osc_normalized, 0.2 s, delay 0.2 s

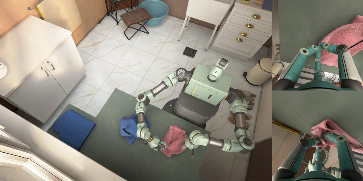R 590 -105 848, 0 75 -66, -100 0 0, 14, tips 0 5 143, 15 11 144, -16 13 145. L 488 52 871, 1 2 -100, 80 -60 0, 11, tips 0 16 144, -5 2 142, -17 -8 143. Base. Camera 903 -171 2183, -44 -23 -87, -47 88 0

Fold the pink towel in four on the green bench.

[0.000, 0.000, 0.000, 0.000, 0.000, 0.000, 0.71, 0.000, 0.000, 0.000, 0.000, 0.000, 0.000, 0.000, 0.000, 0.000, -0.067, -0.089, 0.063, 0.036, -0.014, 0.001, 0.71, 0.000, 0.000, 0.000, 0.000, 0.000, 0.000, 0.000, 0.000, 0.000, 0.000, 0.000, 0.000]
